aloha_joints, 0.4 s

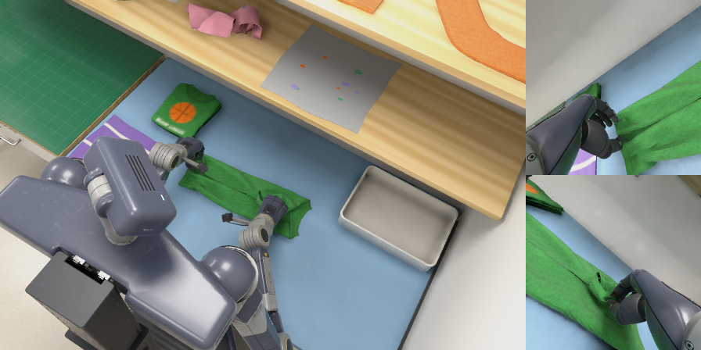R joints 91 28 -124 114 -13 -51 44, 458 -131 833, 33 4 -94, 94 10 33, 0, tips 15 49 120, 17 61 126, 4 56 124, -12 53 122, -27 55 109. L joints -69 15 64 116 -18 -80 4, 463 155 883, 7 0 -100, -99 -12 -7, 27, tips 15 -26 124, 21 -67 125, 4 -68 125, -12 -68 122, -28 -70 110. Torso joints 580. Base. Camera -202 -395 2224, 47 22 -86, 50 -87 6
[-1.203, 0.257, 1.114, 2.025, -0.317, -1.404, 0.074, 0.28, 0.015, -0.026, 0.124, 0.021, -0.067, 0.125, 0.004, -0.068, 0.125, -0.012, -0.068, 0.122, -0.028, -0.070, 0.110, 1.594, 0.483, -2.172, 1.984, -0.220, -0.887, 0.767, 0.00, 0.015, 0.049, 0.120, 0.017, 0.061, 0.126, 0.004, 0.056, 0.124, -0.012, 0.053, 0.122, -0.027, 0.055, 0.109, 0.580, 0.000, 0.000, 0.000]

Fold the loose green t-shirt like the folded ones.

[-1.203, 0.258, 1.114, 2.026, -0.318, -1.405, 0.073, 0.28, 0.015, -0.026, 0.124, 0.021, -0.067, 0.125, 0.004, -0.068, 0.125, -0.013, -0.067, 0.122, -0.028, -0.070, 0.110, 1.461, 0.456, -2.019, 1.953, -0.135, -0.953, 0.695, 0.00, 0.019, 0.072, 0.107, 0.020, 0.038, 0.117, 0.005, 0.049, 0.121, -0.012, 0.053, 0.122, -0.027, 0.055, 0.109, 0.579, 0.000, 0.000, 0.000]
